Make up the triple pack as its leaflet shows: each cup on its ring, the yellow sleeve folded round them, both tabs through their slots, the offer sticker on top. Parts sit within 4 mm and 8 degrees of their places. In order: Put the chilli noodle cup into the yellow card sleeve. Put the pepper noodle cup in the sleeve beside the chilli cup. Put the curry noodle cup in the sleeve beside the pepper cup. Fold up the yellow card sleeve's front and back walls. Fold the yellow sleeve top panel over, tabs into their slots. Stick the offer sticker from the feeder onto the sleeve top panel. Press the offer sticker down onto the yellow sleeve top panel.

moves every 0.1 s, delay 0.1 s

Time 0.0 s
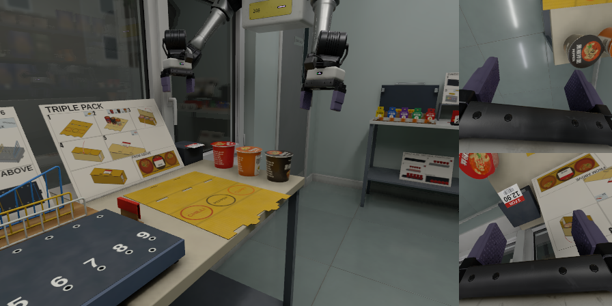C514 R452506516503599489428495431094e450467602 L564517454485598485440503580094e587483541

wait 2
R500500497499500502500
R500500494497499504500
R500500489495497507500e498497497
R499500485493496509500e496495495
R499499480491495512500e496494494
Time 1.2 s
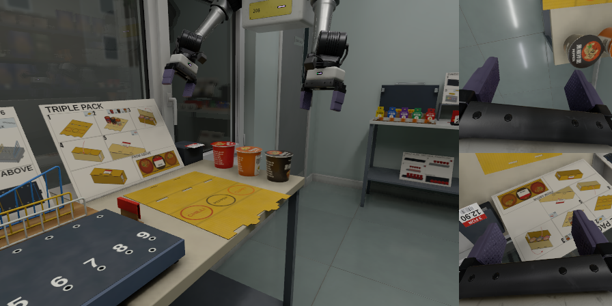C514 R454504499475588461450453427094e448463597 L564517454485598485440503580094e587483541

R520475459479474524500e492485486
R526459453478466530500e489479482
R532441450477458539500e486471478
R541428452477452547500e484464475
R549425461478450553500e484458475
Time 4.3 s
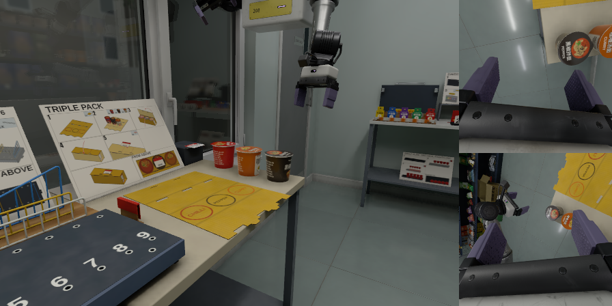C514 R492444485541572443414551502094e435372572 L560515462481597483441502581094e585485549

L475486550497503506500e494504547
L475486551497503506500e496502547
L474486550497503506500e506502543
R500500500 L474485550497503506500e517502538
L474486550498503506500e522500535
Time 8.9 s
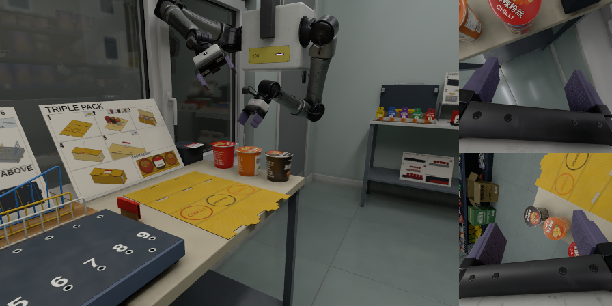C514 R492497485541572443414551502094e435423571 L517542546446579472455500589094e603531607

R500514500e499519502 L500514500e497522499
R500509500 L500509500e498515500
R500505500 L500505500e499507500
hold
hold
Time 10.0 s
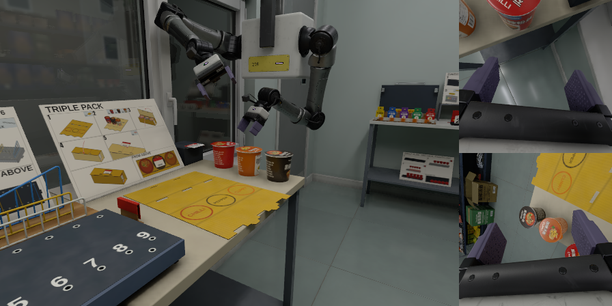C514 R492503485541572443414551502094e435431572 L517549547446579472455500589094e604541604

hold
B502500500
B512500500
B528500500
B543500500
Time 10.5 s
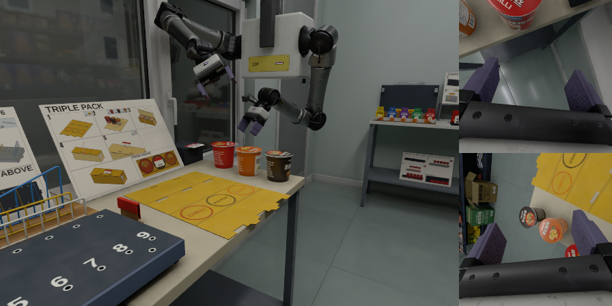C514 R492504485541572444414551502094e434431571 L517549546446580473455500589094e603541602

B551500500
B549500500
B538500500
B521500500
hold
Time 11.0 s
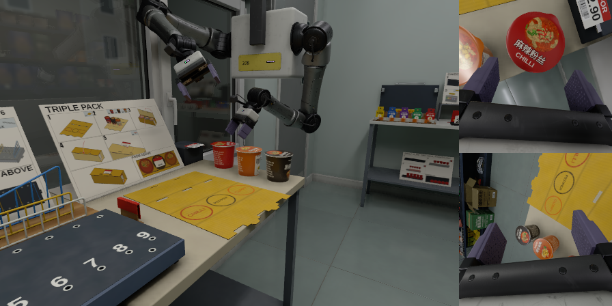C514 R478503464541572443414551502094e422431552 L503549525446579472455500589094e591541583

hold
hold
hold
hold
hold
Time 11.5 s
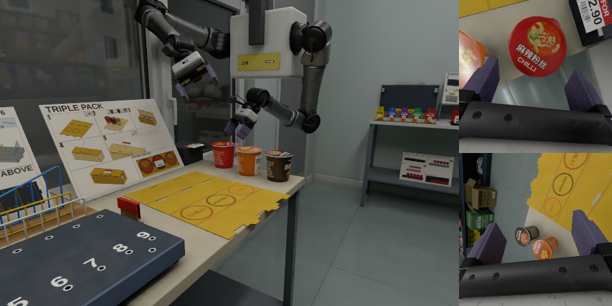C514 R478503464541572443414551502094e421431551 L503549525446579472455500589094e590541582

L500502501
L499509500e499497509
L498519500e497494516
L497527501
L495531500
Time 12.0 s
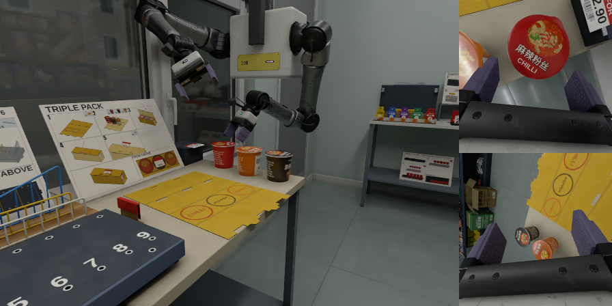C514 R478503464541572443414551502094e421431550 L502553525446579472455500589094e589540585

L492529496
L489526495
L489521495e495503492
L492516496e497503492
L496509497
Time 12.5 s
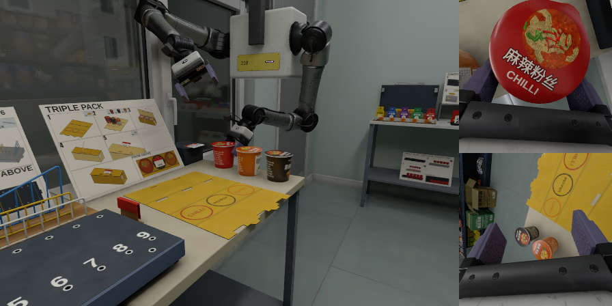C514 R478503464541572443414551502094e421431550 L498567523446579472455500589094e588541584

hold
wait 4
L500500500500500500497
hold
hold
hold
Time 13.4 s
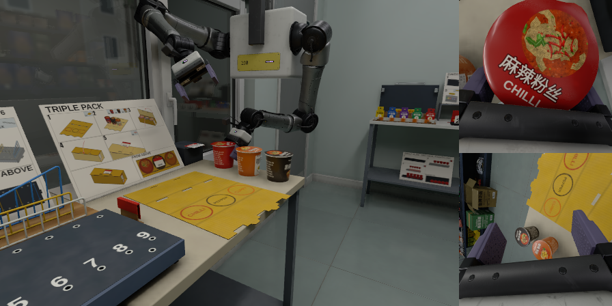C514 R478503464541572443414551502094e421431550 L497569523446579472455500589094e588541583

L500500500500500500497
hold
L500500500500500500497
hold
L500500500500500500497
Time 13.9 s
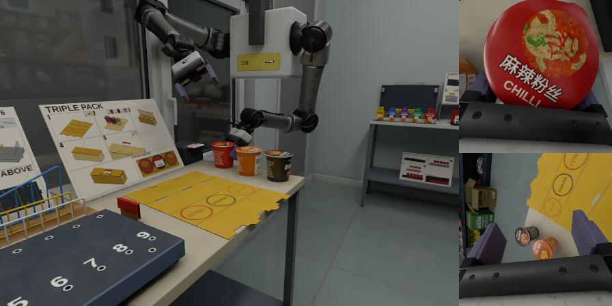C514 R478503464541572443414551502094e421431550 L497569523446579472455500589085e588541583

hold
L500500500500500500497
hold
L500500500500500500497
L500500500500500500497
L500494499500500500497
L499482498500500500497
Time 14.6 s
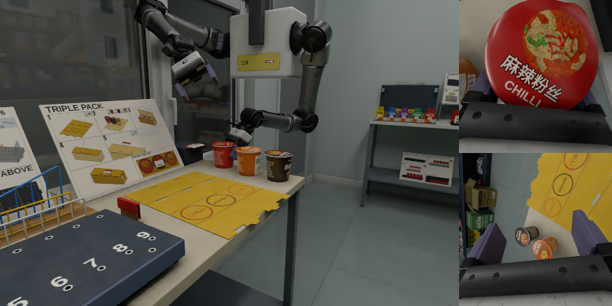C514 R478503464541572443414551502094e421431550 L497569523446579473455500589082e588541583

L496469491e489503492
L493462481500499500497e483508478
L490467466e475510467
L486481454500498500500e470509461
L483492447500498500500e469507457
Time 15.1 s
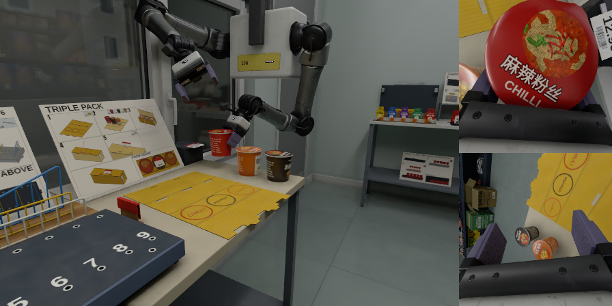C514 R478503464541572443414551502094e421431550 L494554513446580472454500589082e581544576

L482496445500498500500e470504456
L483497445500498500500e472501456
L484498445500498500500e475499456
L487499445500497500500e479497456
L489501444e482495457
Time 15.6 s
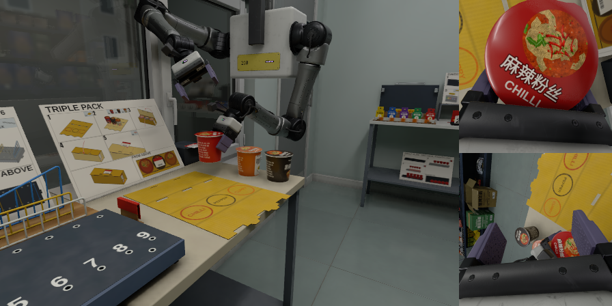C514 R478503464541572443414551502094e421431550 L485553481448580470450500587082e564545548

L492503443499498500500e485493458
L495505443499498500500e484491463
L498507443499497500500
L500509444500497501500
L503511443500497500500e488487465
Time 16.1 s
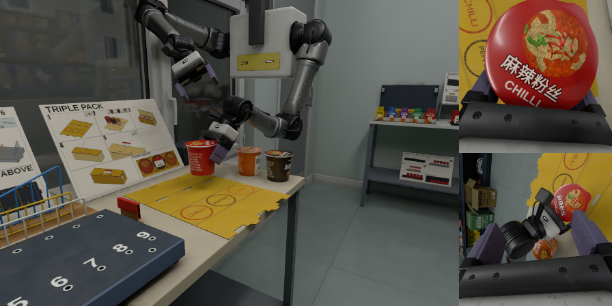C514 R478503464541572443414551502094e421431550 L482555455449580468447500585082e557541532

L504511443499498500500e485485467
L503511445499498500500
L503512446499498500500
L505510452499498500500
L504508463499498500500
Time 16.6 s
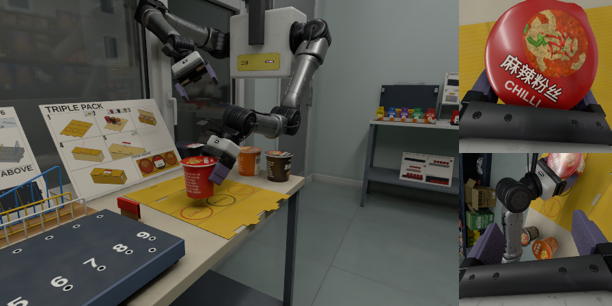C514 R478503464541572443414551502094e421431550 L484561426450580466444500583082e551533512

L502505479
L501503492
hold
L501501500
hold
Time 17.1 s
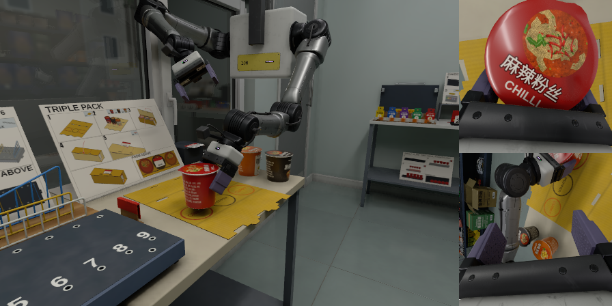C514 R478503464541572443414551502094e421431550 L485562418450580465443500582082e550528504

L499503499
L496509497
L495512496
L496510497
L498508498
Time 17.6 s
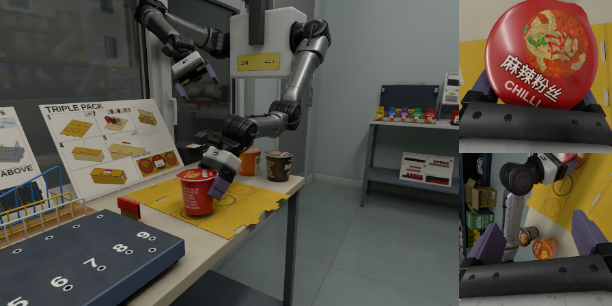C514 R478503464541572443414551502094e421431550 L483567417450580465443500582082e549526502

L499507499
L500505500
hold
hold
L500501500500500500512
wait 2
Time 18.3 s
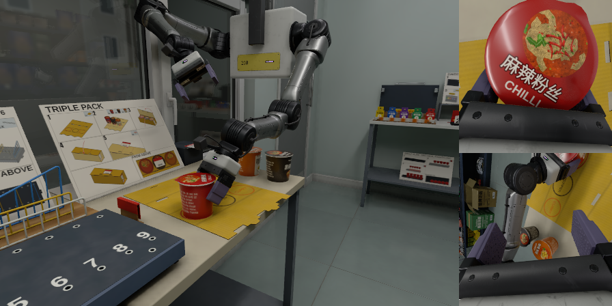C514 R478503464541572443414551502094e421431550 L483569417450579465443500582082e549526502

hold
hold
hold
L503494502
L507485505
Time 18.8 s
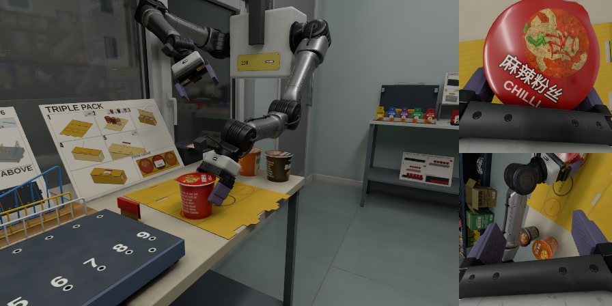C514 R478503464541572443414551502094e421431550 L483569417450579465443500582094e549526502

L511474508
L514464509e510510508
L518461513501501500500e513511509
L523462519501502500500e515512511
L528473527500504500500e519516517
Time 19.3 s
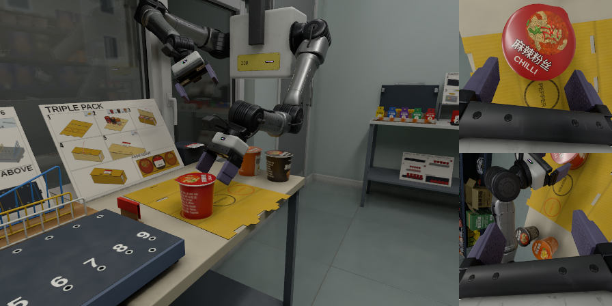C514 R478503464541572443414551502094e421431550 L489555421450579465443500582094e553531507

L533487533500506500500e526520523
L538498537500507499500e531521526
L539501538501508499500e533519528
L538501539501508500500e534517529
L538501539500508500500e534515529
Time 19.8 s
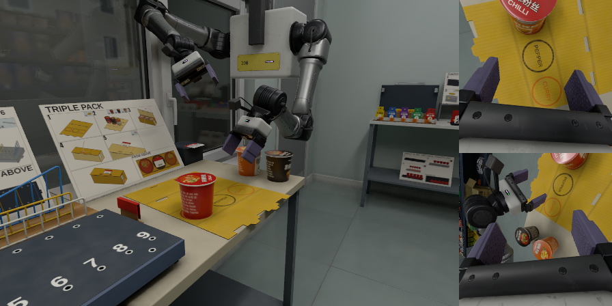C514 R478503464541572443414551502094e421431550 L506547438447580470452500587094e566540519

L539501539500508500500e535513530
L539501538501507500500e536510529
L539501538501507500500
L539501539500508500500
L539502539500508500500
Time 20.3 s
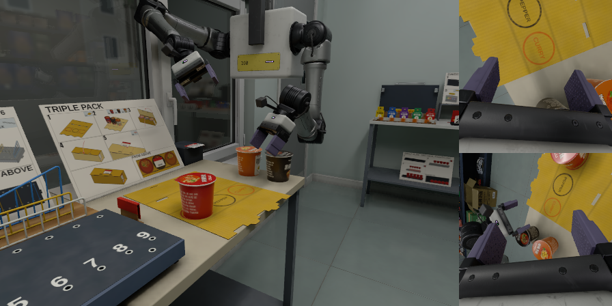C514 R478503464541572443414551502094e421431550 L528547460443580478464500593094e588547538

L538502539501508500500
L538502538501508499500e539496533
L538503536500507499500e540493534
L533507530500506500500
L523512519
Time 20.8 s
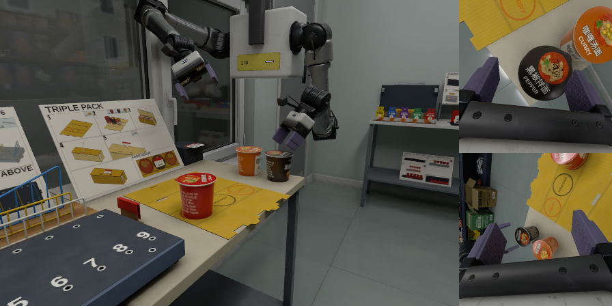C514 R478503464541572443414551502094e421431550 L545548478442580485476501597094e603546552

L512511509
hold
L501502500
hold
hold
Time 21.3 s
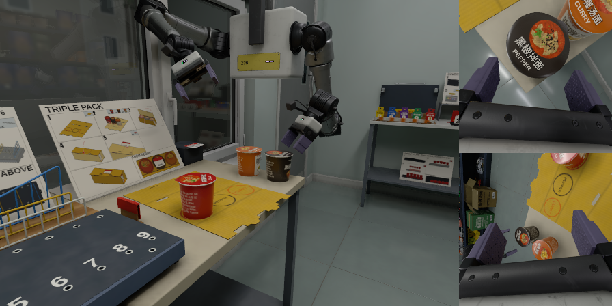C514 R478503464541572443414551502094e421431550 L552552483441580487479500598094e609544560

L499508500
L497516500
L495523500
L493525499
L490524498
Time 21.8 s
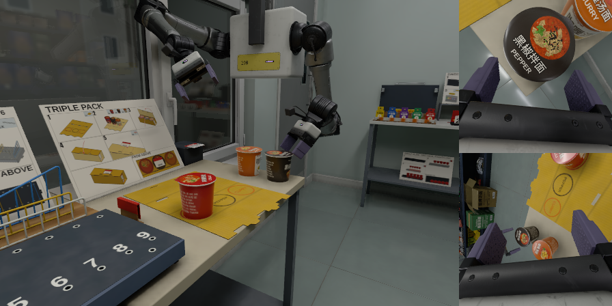C514 R478503464541572443414551502094e421431550 L550559483441580487479500598094e608544562

L488522498
L489518498
L492514499
L496507499500501500500
L499503500
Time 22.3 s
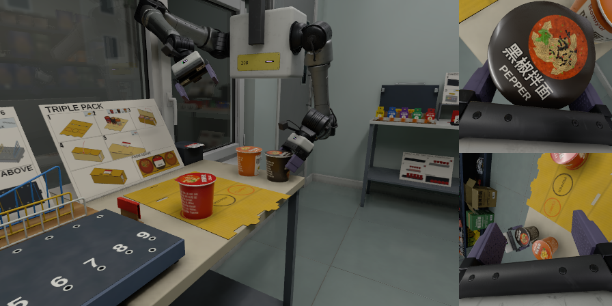C514 R478503464541572443414551502094e421431550 L546568482441580487479500598094e604544562

hold
hold
hold
hold
L500500500500500500497
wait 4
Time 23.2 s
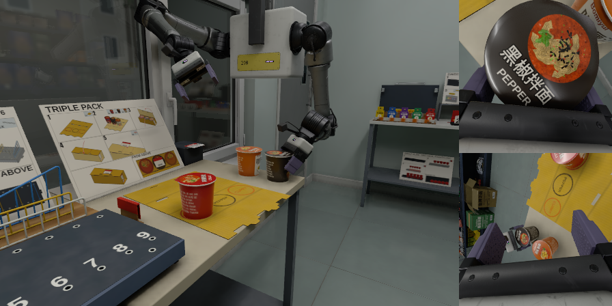C514 R478503464541572443414551502094e421431550 L545569482441580488480500598091e604545562

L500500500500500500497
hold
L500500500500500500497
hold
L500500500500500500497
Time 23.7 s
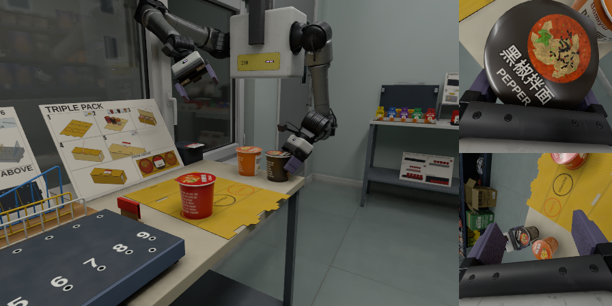C514 R478503464541572443414551502094e421431550 L545569482441580488480500598085e604545562

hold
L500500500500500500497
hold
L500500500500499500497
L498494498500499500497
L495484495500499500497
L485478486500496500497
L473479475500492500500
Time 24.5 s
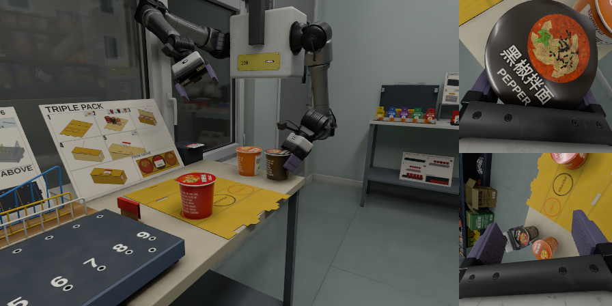C514 R478503464541572443414551502094e421431550 L544565481441580487478500598082e601545559

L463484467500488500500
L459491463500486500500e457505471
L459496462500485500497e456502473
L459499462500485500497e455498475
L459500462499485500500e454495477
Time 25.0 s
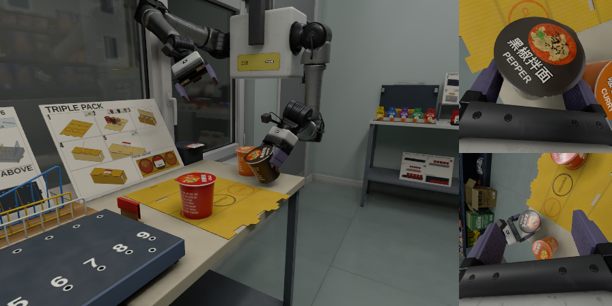C514 R478503464541572443414551502094e421431550 L527560465445580476459500591083e584548547

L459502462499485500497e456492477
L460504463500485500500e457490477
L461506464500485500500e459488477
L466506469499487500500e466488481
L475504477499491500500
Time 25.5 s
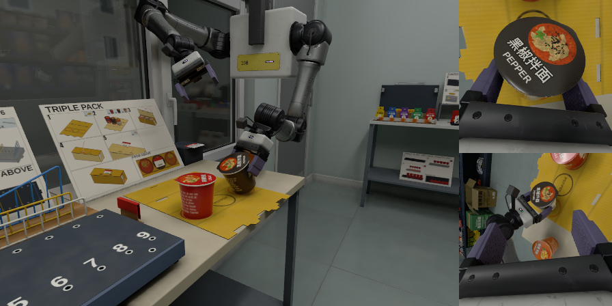C514 R478503464541572443414551502094e421431550 L506561445454580462436499577083e561543535

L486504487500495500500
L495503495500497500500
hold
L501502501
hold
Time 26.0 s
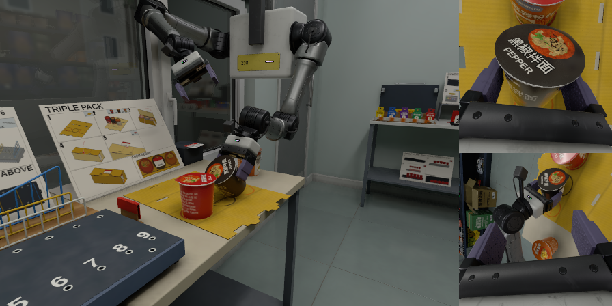C514 R478503464541572443414551502094e421431550 L499562438457580457429500571083e554540530

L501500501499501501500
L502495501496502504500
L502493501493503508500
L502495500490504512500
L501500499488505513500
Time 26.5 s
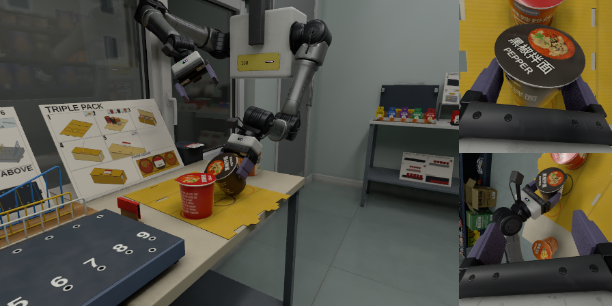C514 R478503464541572443414551502094e421431550 L499560439448571452432499573083e558542534

L500502498488505514500
L498503498488505514500e525507503
L498503497488505514500
L498504497489505514500
L497505497489505515500
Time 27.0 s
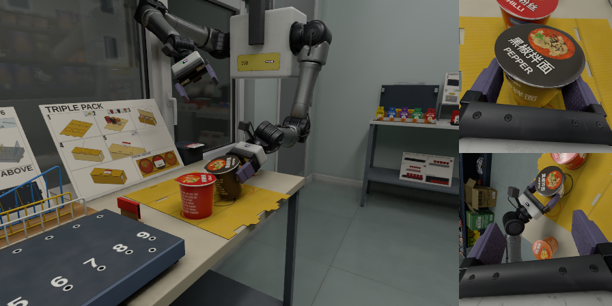C514 R478503464541572443414551502094e421431550 L498561437429544445439500579083e570545535

L496506497489505515500
L496506497490505514500
L498506497493503510500
L500504497
hold
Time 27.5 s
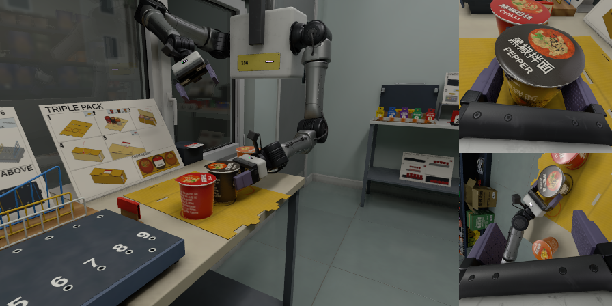C514 R478503464541572443414551502094e421431550 L497564436419521445444500583083e582545527

hold
hold
L499500499
L497501499
L496502499
